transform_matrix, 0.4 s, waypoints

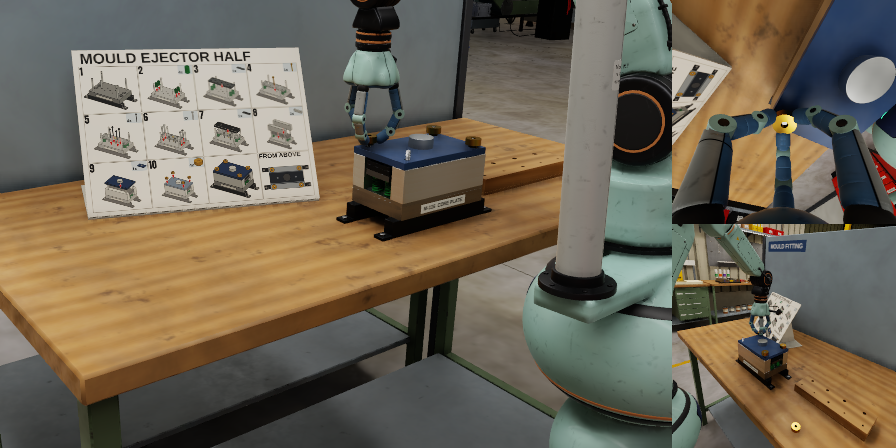R 451 87 1049, -1 0 -100, -100 3 1, 20, tips 0 -18 144, 16 10 145, -15 8 144. Base. Camera -540 973 1380, 72 -60 -35, -63 -78 4
matrix: -0.032 -0.999 -0.006 0.451 -0.999 0.032 -0.002 0.087 0.002 0.006 -1.000 1.049; gripper: 0.020; thumb: 0.000 -0.018 0.144; index: 0.016 0.010 0.145; middle: -0.015 0.008 0.144
base: 0.000 0.000 0.000

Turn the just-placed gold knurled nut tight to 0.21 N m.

matrix: -0.638 -0.770 -0.007 0.453 -0.770 0.638 0.002 0.086 0.003 0.006 -1.000 1.049; gripper: 0.005; thumb: 0.000 0.005 0.130; index: -0.015 -0.009 0.120; middle: 0.013 -0.008 0.121
